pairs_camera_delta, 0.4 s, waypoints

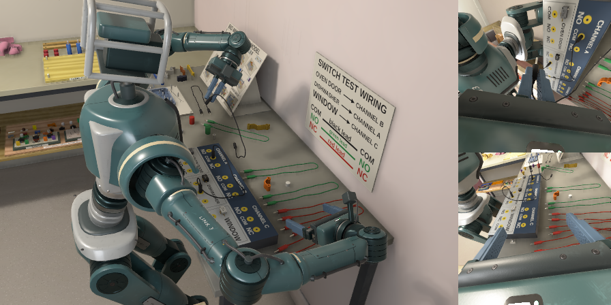R 204 162 1111, -49 -17 86, 86 -27 44, 110. L -62 -182 1438, -47 88 -8, 82 47 33, 11. Base. Camera 1750, 3 -82 -57

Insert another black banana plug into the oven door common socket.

R: position x=+0 y=+0 z=+0 | L: position x=-58 y=+53 z=+2 rotation rx=-18.1 ry=+36.2 rz=+0.6 grip=-11
